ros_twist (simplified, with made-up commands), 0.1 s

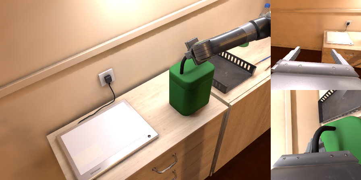R 368 -650 304, 20 -79 -58, -47 44 -76, 15. L 557 295 441, 70 -51 -50, -64 -76 -12, 110. Camera 386 275 940, 21 -70 -68, -98 -19 -11

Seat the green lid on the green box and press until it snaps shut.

right_twist: {linear: {x: -0.019, y: 0.008, z: -0.021}, angular: {x: 0.00, y: 0.00, z: 0.00}}
right_gripper: {position: 0.000}
left_twist: {linear: {x: 0.000, y: 0.000, z: 0.000}, angular: {x: 0.00, y: 0.00, z: 0.00}}
left_gripper: {position: 0.110}
